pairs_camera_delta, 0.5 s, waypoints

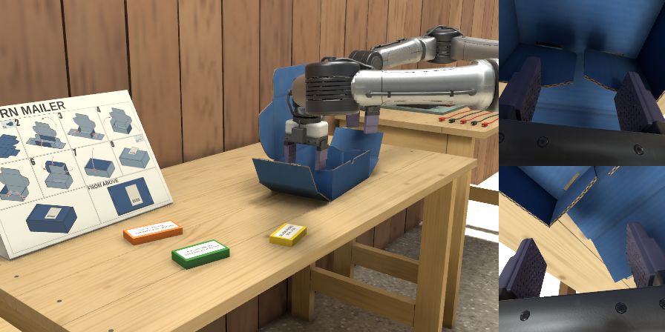R 315 -112 1580, 0 97 26, -37 -24 90, 80. L 140 -11 1410, -1 96 27, 82 16 -54, 74. Camera 451, 0 -96 -26

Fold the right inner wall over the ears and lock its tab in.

R: position x=+33 y=-29 z=+87 rotation rx=+0.3 ry=+27.8 rz=+7.3 | L: position x=+1 y=+7 z=+2 rotation rx=-0.2 ry=+0.3 rz=-0.7
